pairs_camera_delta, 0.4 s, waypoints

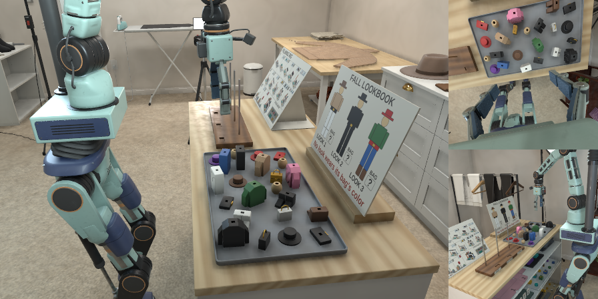R -11 -125 932, 4 89 46, 20 44 -88, 123. Base. Camera 586, -2 -89 -45

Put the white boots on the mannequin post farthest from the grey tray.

position x=+20 y=+84 z=-28 rotation rx=+2.7 ry=-17.3 rz=-17.1 grip=-61 | base forward=+0 left=+0 turn_left=+0.0
